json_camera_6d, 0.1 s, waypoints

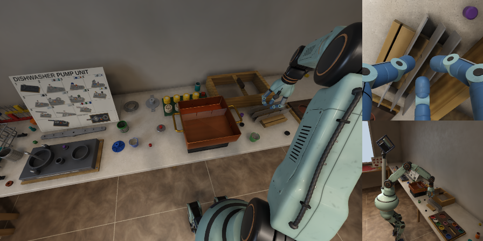R 460 -85 718, -1 59 81, -30 -77 56, 20, tips 0 -18 147, 16 9 146, -15 9 146. Base. Head -10 55. Camera 674, 0 -57 -82
{"arm": {"position": [0.460, -0.085, 0.718], "rotation": [-0.955, 0.236, -0.182, -0.298, -0.773, 0.560], "gripper": 0.020, "thumb": [0.000, -0.018, 0.147], "index": [0.016, 0.009, 0.146], "middle": [-0.015, 0.009, 0.146]}, "base": [0.000, 0.000, 0.000], "head": [-0.175, 0.959]}

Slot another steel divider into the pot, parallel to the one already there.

{"arm": {"position": [0.533, -0.075, 0.751], "rotation": [-0.949, 0.256, -0.186, -0.316, -0.774, 0.549], "gripper": 0.019, "thumb": [0.000, -0.018, 0.147], "index": [0.016, 0.009, 0.147], "middle": [-0.015, 0.009, 0.146]}, "base": [0.001, 0.000, 0.000], "head": [-0.173, 0.960]}
